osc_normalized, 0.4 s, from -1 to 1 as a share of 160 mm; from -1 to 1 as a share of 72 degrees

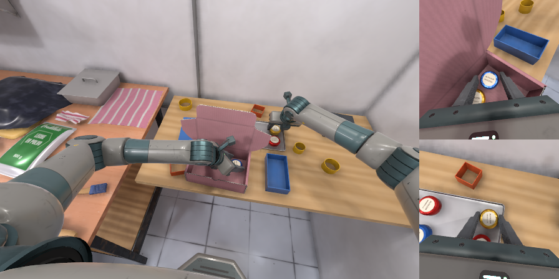R 795 -206 29, 45 2 -89, 5 -100 0, 55. L 551 -25 40, 42 -46 -78, -74 -67 0, 63. Base. Head 10 51. Camera 131 13 706, 62 11 -78, 17 -98 0

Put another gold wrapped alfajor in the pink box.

[-0.062, -0.012, 0.271, 0.001, -0.003, 0.000, 0.18, -0.033, 0.113, 0.416, -0.001, 0.000, -0.003, 0.01, 0.000, 0.000, 0.000, 0.000, 0.000]
